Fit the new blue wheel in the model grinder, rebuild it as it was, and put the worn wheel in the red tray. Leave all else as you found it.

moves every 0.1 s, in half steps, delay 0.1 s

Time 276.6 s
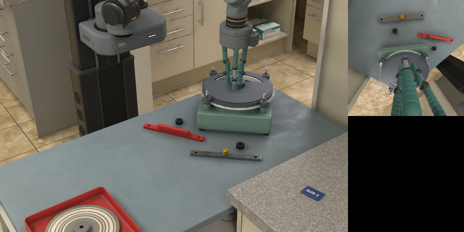C532 R544700617500600501411500455030e497609646

R479534408498506498500
R482558422500506500500
R487578435500506500500
R491588447498506500500
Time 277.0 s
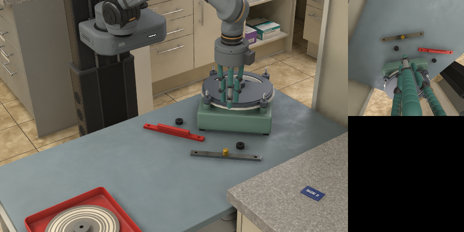C532 R539707597500600501409500459030e497618634

R490590451498508498500
R491584459498508498500
R493574469498506498500e501554475
R501556484498504498500e501542485
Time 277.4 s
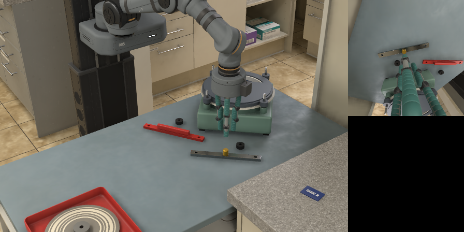C532 R537726586499600501407500464030e499632625

R500538492
R502518498
hold
hold
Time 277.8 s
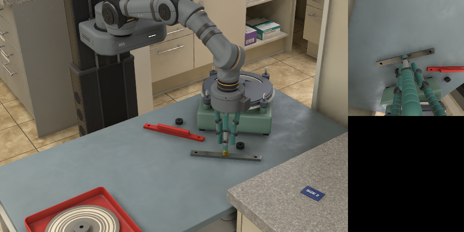C532 R537735584500600500406500465030e499638623

hold
hold
R500514500
R500528500
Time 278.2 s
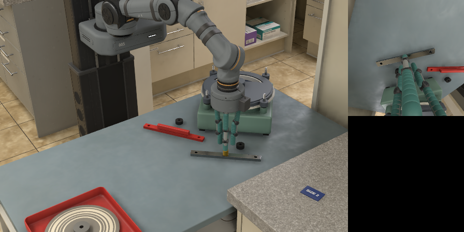C532 R537736584500600500406500465030e499639623

R500534500
R500530500
R500520500
R500510500
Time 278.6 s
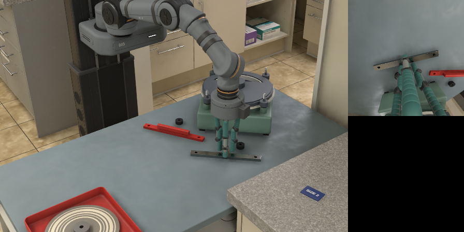C532 R537742584500600500406500465030e500643622

hold
hold
R500500500500500500482
hold
hold
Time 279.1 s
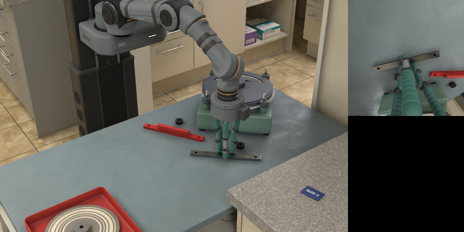C532 R537742584500600500406500465030e500643622

hold
hold
hold
R500500500500500500494
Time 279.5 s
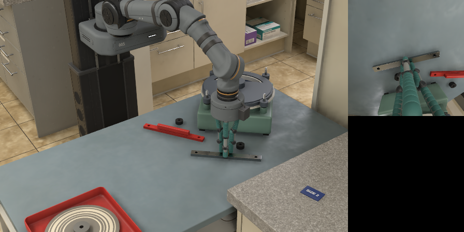C532 R537742584500600500406500465017e500643622

hold
hold
hold
hold
R500476502
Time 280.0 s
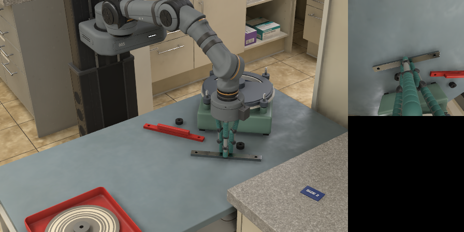C532 R537742584500600500406500465017e500643622

R502448508
R508422527
R513410550
R517404562
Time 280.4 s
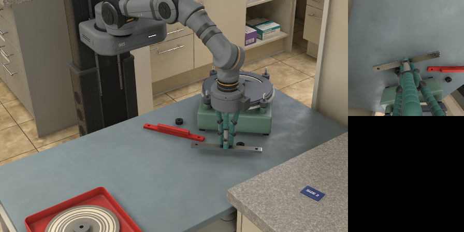C532 R538730588501600500406501465017e499631627

R515406564
R516408566
R518410568
R519414574
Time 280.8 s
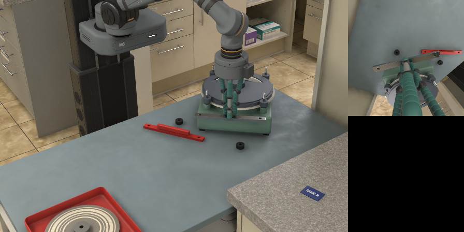C532 R541713600501600499406501465017e498619635

R521422579
R521438581500500502500
R520458578
R516488558e502492528
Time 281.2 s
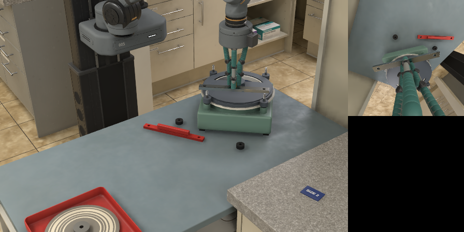C532 R545696616501600499406500465017e497608647

R509510533
R502514512
hold
hold
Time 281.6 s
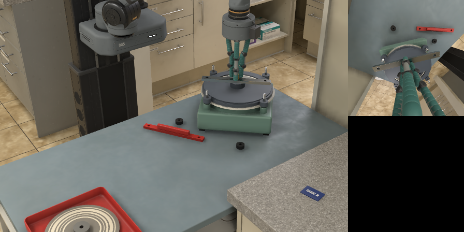C532 R547696624500600500406500465017e497607651

hold
hold
R500514498
R500530498
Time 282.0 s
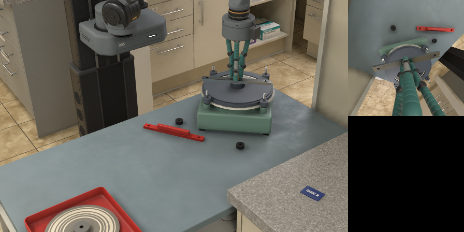C532 R547696624500600500406500465017e497608650

R500538500
R500536500
R500526500
R500518500
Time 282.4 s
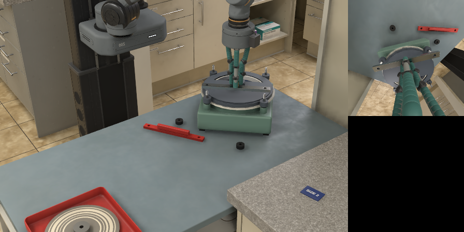C532 R547704624500600500406500465017e499610649

R498520502
R498524500
R500516500
hold
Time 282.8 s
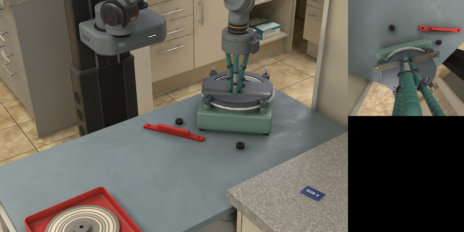C532 R547708624500600500406500465017e499611649

hold
hold
hold
R500500500500502500500
R500502498
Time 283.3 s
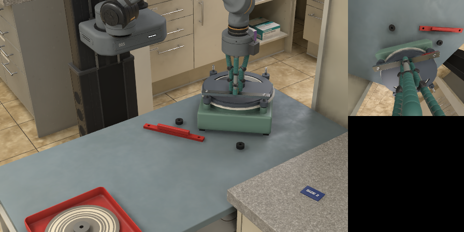C532 R547709624500600500406500465017e499611649

R500502500
R500502500500498500500
R500500500500500500500
R498500500500502500500
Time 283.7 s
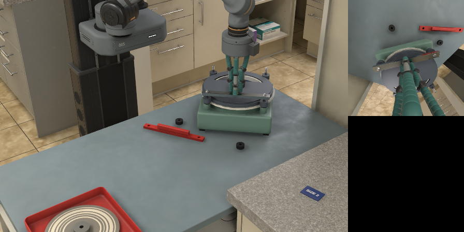C532 R547710624500600500406500466017e500612648

R500500500
R500502500500498500500
hold
R500502502500500500500
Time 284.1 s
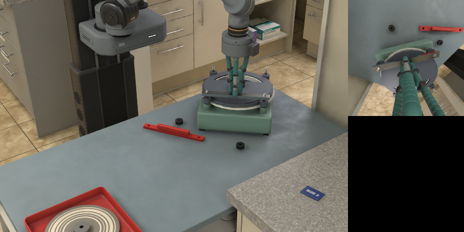C532 R547710624500600500406500466017e500612648

R500504502
R500508500
R500510500
R498510500
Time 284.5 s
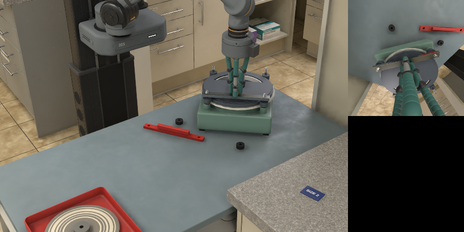C532 R547711624500600500406500466017e500613648

hold
hold
hold
R502500500500500500514
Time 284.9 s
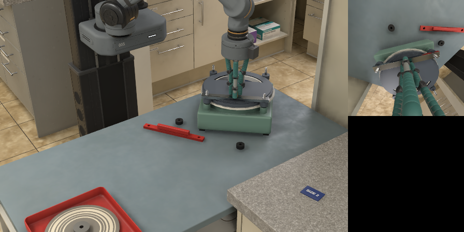C532 R547712624500600500406500466017e500613648

hold
R500500500
hold
hold
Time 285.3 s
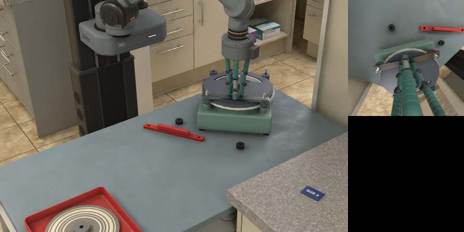C532 R547712624500600500406500466031e500613648

hold
R500478500500504500500
R494454499500508500500
R467442497500508500500
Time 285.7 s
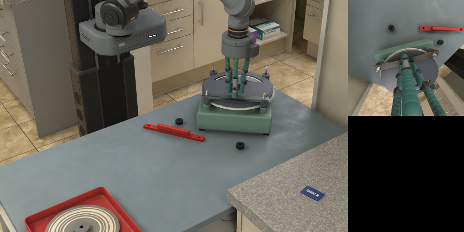C532 R547709624500600500405500468031e500612648

R434448495500508500506
R409466493500508500500
R396488493500508502500
R394500493500508502500
